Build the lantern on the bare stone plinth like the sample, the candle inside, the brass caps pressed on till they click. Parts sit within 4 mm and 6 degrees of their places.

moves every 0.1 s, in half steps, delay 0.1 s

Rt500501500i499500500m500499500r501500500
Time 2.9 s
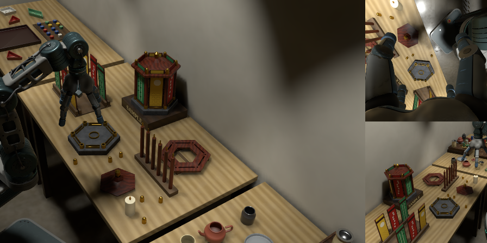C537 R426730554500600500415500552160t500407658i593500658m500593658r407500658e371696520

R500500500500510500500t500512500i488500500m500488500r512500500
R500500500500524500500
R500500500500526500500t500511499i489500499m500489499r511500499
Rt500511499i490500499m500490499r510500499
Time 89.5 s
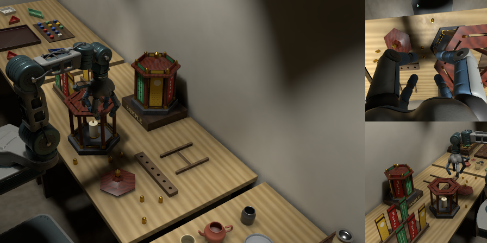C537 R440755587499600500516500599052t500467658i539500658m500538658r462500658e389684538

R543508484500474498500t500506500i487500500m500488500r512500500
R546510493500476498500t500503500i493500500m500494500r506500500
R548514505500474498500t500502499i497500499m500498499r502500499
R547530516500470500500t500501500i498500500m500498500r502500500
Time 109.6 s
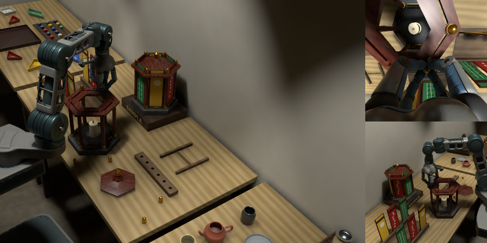C537 R431758642500600500515500599010t500487656i514500657m500516658r486500656e402688576

R500524500t500525485i461501468m499458466r539501469
R500530500i461501468r539501469
R500538500i461501468r538501469
R502538500t500528482i462500470m500459468r538500470
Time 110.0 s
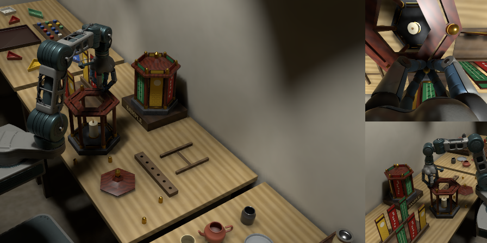C537 R430760642500600501515499599010t500487657i514500656m500515657r486500656e402687576

R502536500496500501500
R502524500
R502512500
R501502498
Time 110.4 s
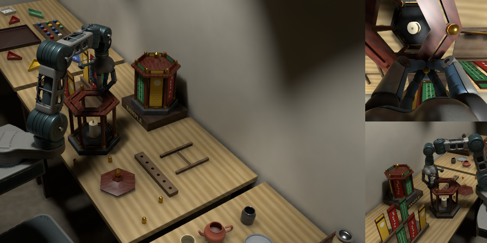C537 R430760642500600501515499599010t500487656i514500656m500515657r486500656e402688576

R499494494
hold
R500494498
hold
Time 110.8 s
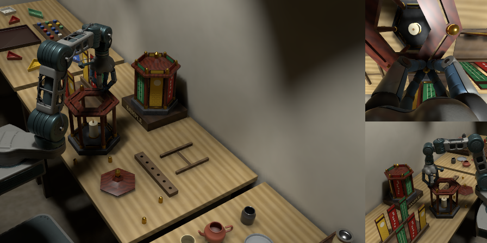C537 R430759642500600500515500599010t500487657i514500656m500515657r486500656e401687576

hold
hold
R500502502
R501506504t500522487i470500479m500467478r530500479
Rt500508496i489500494m500488494r511500494
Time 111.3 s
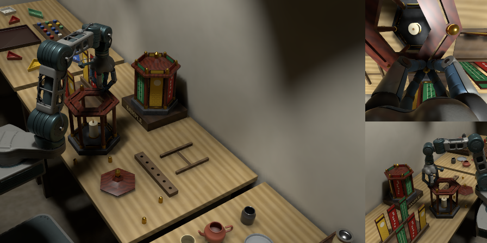C537 R430759642500600500515500599010t500487657i514500656m500515657r485500656e402687576

R500500500t500499500i501500500m500501500r499500500
R500500500t500497500i503500500m500503500r497500500
Rt500495500i505500500m500504500r495500500
Rt500491500i508500500m500507499r492500500
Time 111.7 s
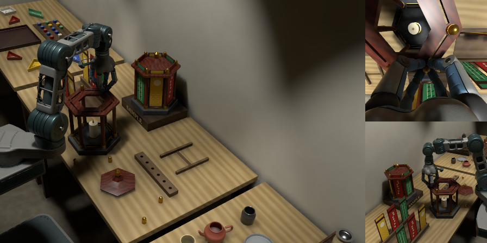C537 R430759642500600500515500599017t500483657i518500657m500519658r482500657e402688576

Rr494500500
Rt500496500i503500500m500503499r497500500
Rm500501500
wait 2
R500486500t500497500i503500500m500502500r497500500
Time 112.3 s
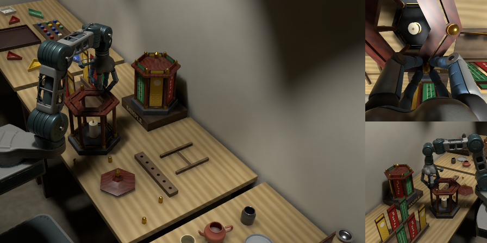C537 R430759642500600500515500599029t500476657i523500657m500524657r477500657e402688576

R502470500
R505456495m500502500
R510452483
R529468458500498500500
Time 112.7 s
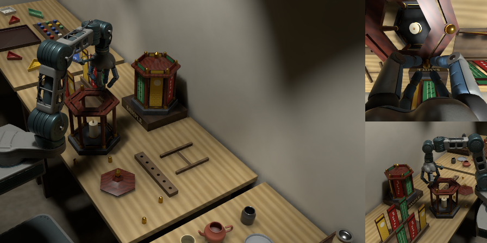C537 R431753641500600500515500599033t500473657i526500657m500526657r474500657e401687575

R546490434500496500500
R557510417500496500500
R558520415500496500500
R558526415500494500500
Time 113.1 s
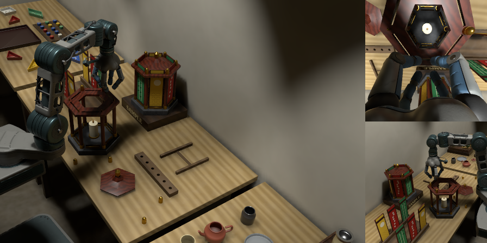C537 R441751627500600501512499599034t500473657i526500657m500526657r474500657e402686565

R560528414498494500500
R560528414498496500500
R558528415500496500500e511504460
R558528415500496498500e513506460
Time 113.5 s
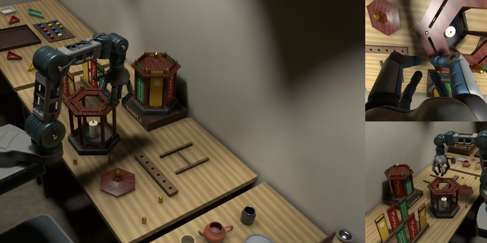C537 R453757609499600500508500600034t500473657i526500657m500526657r474500657e403686556

R560526414500496498500
R558526415500494500500
R558528415500494500500
R558528415500496498500
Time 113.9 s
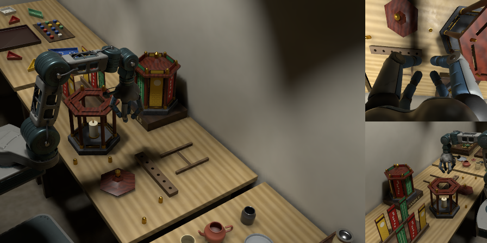C537 R465763590499600500504500600034t500473657i526500657m500526657r474500657e407687549

R559530417500496498500
R559532417500494500500
R559534417500494500500
R557538417500494498500
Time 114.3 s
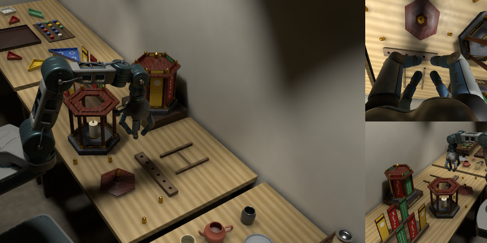C537 R478770572499600501500499600034t500473657i526500657m500526657r474500657e414690545

R555540419500492498500
R555544419498492499500
R556548421500492498500
R552554424
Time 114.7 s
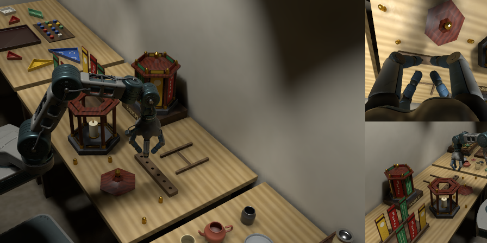C537 R489779555499600500495500600034t500473657i526500657m500526657r474500657e423695540

R551558427
R548568433
R544576441
R532582453e540548478
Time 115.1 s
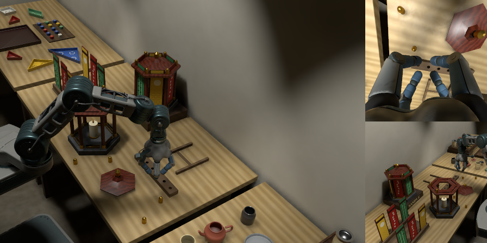C537 R500792539499600501493499600034t500473657i526500657m500526657r474500657e434704535

R523582466e535546482
R512564483e524534490
R505542495
R500520502
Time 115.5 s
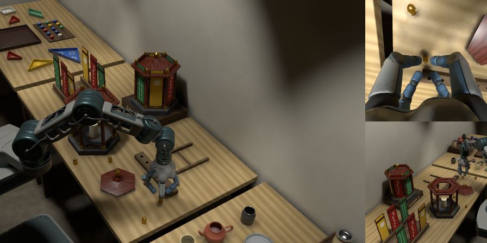C537 R504807533499600501493499600034t500473657i526500657m500526657r474500657e439711532

hold
R500500500
hold
hold
R500514502
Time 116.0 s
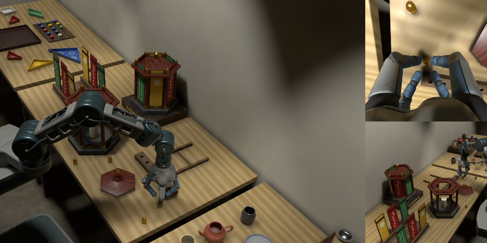C537 R504809533500600500493500600034t500473657i526500657m500526657r474500657e439711532

R500530502t500504500i496500500m500496500r504500500
R500536500
R500534498t500504500m500496500
R500520500t500505500i496500500m500495500r504500500
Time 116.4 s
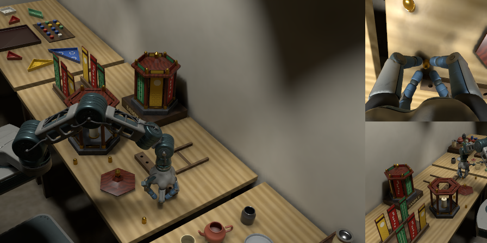C537 R504815533500600500493500600028t500477657i523500657m500523657r477500657e441714532

R500508500i496500500r504500500
Rt500505500i496500500m500495500r504500500
Rt500505500i496500500m500495500r504500500
Rt500505500i496500500m500495500r504500500
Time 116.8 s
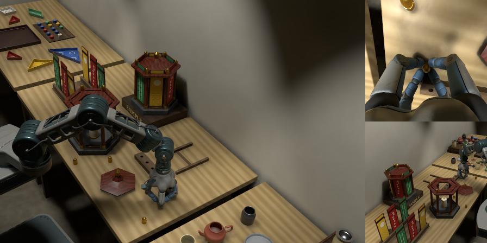C537 R504817533500600500493500600017t500482657i519500657m500518657r481500657e442715532

Rt500505500i496500500m500498500r504500500
Rt500499500i500500501m500501500r504500501
R500492500t500502499i499500500m500497499r501500500
R500480500t500512493i483500491m500481490r515500491
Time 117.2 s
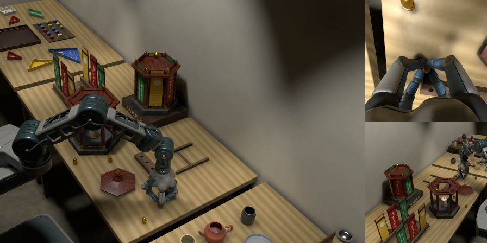C537 R504816533500600500493500600015t500484658i518500658m500518658r484500658e442715532

R495456503t500522487i469500479m500467479r529500480
R488428509
R477408518
R466404529t500521487i470500479m500468478r529500480
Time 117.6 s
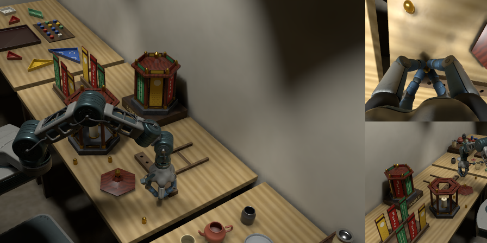C537 R502805534501600500494500600010t500486657i515500657m500515657r486500656e436707533

R455410537t500523485i466500475m500464474r532500476
R444418544t500526483i463500471m500461470r535500472
R438426549t500527482i461500469m500460468r537500470
R432432553r537500471
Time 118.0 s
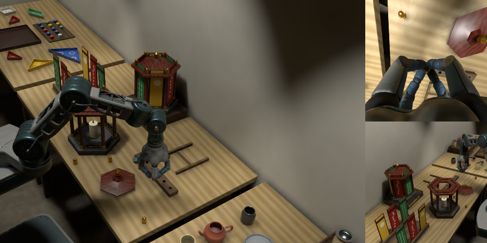C537 R493787542501600500494500600010t500486656i515500657m500515657r486500656e423695536

R427438556e433466505
R425444558
R421450559
R422454563
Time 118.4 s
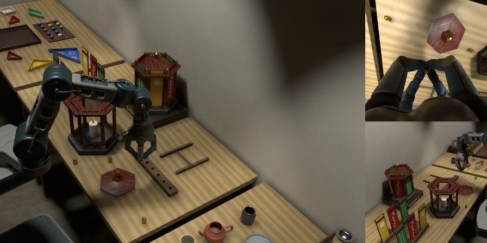C537 R477774554501600500494500600010t500486656i515500657m500515657r486500656e408688537

R420456564
R418460564
R418462564
R417464565
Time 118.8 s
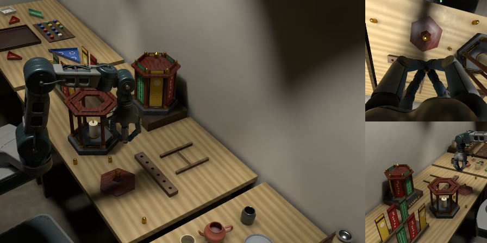C537 R461765567501600500494500600010t500486656i515500657m500515657r486500656e395685537

R417468565
R417470567
R417470567
R417472567
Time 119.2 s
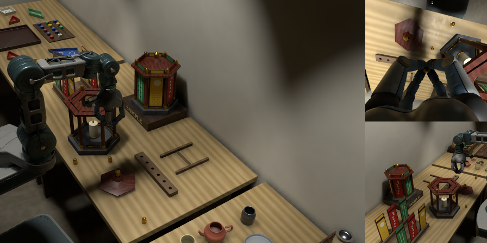C537 R443758581501600500494500600010t500486656i515500657m500515657r486500656e387684535

R415474567
R415474567t500526483m501460468
R415476567
R415476569
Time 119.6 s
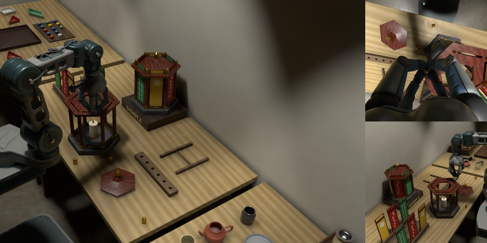C537 R426752595501600500494500600010t500486656i515500657m500515657r486500656e386685535

R415480569
R414484569
R417496567
R422512563
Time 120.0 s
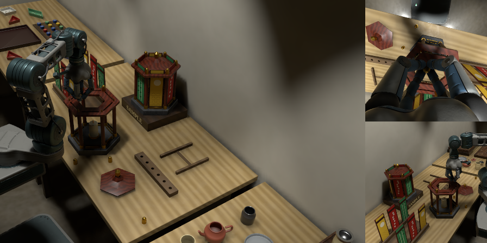C537 R408749609501600500494500600010t500486656i515500657m500515657r486500656e390686540

R440524549
R465530527
R486526509
hold
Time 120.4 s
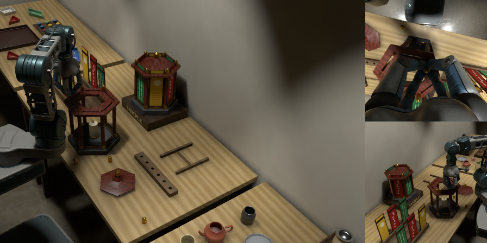C537 R398754618500600500494500600010t500486656i515500657m500515657r486500656e392685546

hold
hold
R502506500
R502514500
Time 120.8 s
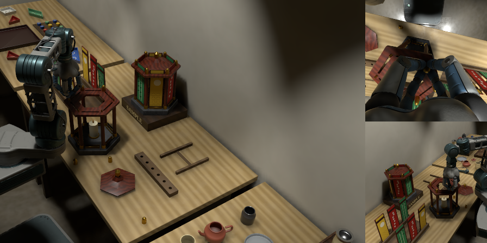C537 R397755618500600500493500600010t500486656i515500657m500515657r486500656e392685546

R500518500
R500516500
R500510500t500525484m501460468
Rm501460468
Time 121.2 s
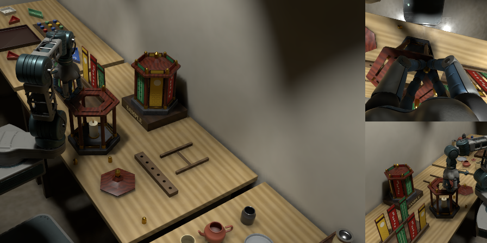C537 R398758618500600500493500600010t500486656i515500657m500515657r486500656e392685546

Rm501460468
Rm501460468
Rm501460468
R500506500i461500468m501460468
R500518500m501460468
R500528500m501460468
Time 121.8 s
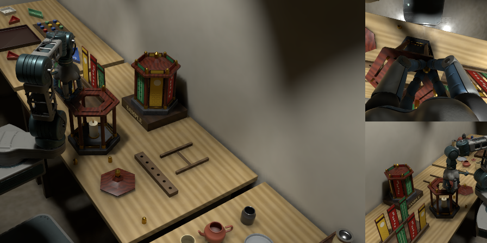C537 R398759618500600500493500600010t500486656i515500657m500515657r486500656e392685546

R500534500498500500500m501460468
R502536500t500527482i462500470
R502536500
R501530498
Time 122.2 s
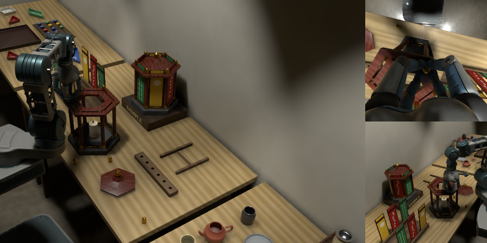C537 R398760618500600501494499600009t500487656i515500656m500515657r486500656e392685546

R501516498
R502506500
R504498499
R504494499
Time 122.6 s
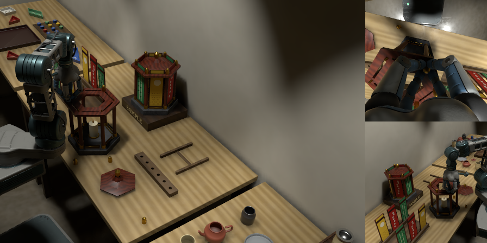C537 R398760618500600500493500600009t500486656i515500656m500515657r486500656e392685546

hold
hold
R500496500
hold
